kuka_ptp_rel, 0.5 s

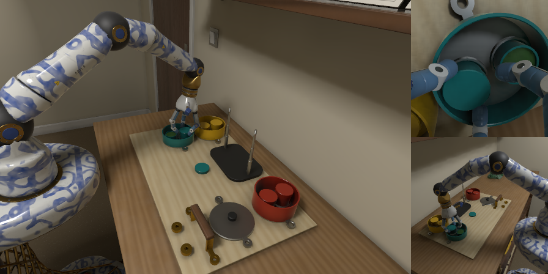R joints -20 53 -3 71 4 67 -112, 565 170 58, -19 -3 -98, -60 79 9, 50, tips 0 -33 147, 23 13 145, -33 20 147. Torso joints 581. Base. Camera 242 -639 589, 39 74 -54, 90 -44 5

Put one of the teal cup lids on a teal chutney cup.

PTP_REL {A1 -0.01, A2 0.17, A3 0.01, A4 -0.17, A5 0.00, A6 0.00, A7 0.03}
GRIP(51.0)
SET_thumb({thumb_x 0.0, thumb_y -6.0, thumb_z 1.4})
SET_middle({middle_x -6.8, middle_y 6.7, middle_z 1.7})
